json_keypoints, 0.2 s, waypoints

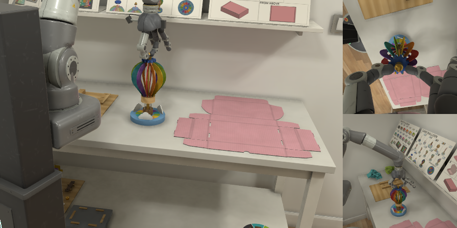R 590 32 274, 0 1 -100, 99 12 0, 26, tips 0 -26 158, 30 125 157, 0 23 160, -30 124 157. Base. Camera -609 -752 666, 80 45 -41, 51 -86 5
{"arm": {"points": [589.7, 31.5, 393.9, 567.2, 29.6, 273.8, 612.9, 35.1, 274.0], "thumb": [0.0, -26.1, 157.7], "index": [30.3, 124.5, 157.2], "middle": [0.0, 23.2, 160.0], "ring": [-30.3, 124.2, 156.8]}, "base": [0.0, 0.0, 0.000]}

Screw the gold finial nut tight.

{"arm": {"points": [589.1, 32.5, 393.8, 569.7, 21.4, 273.7, 608.6, 45.6, 273.9], "thumb": [0.0, -25.3, 157.8], "index": [30.3, 124.5, 157.4], "middle": [0.0, 23.3, 160.0], "ring": [-30.3, 124.3, 156.7]}, "base": [-0.1, 0.0, 0.000]}
